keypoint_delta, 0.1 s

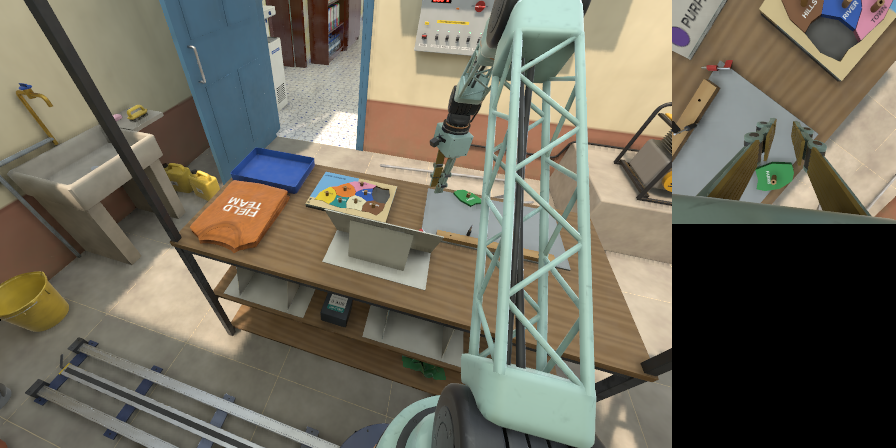R 411 720 936, -1 100 -1, -19 0 98, 32. Base. Camera 826, 0 71 70, 100 0 0

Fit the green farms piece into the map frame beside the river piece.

R555505509503499501503499501 B500500500
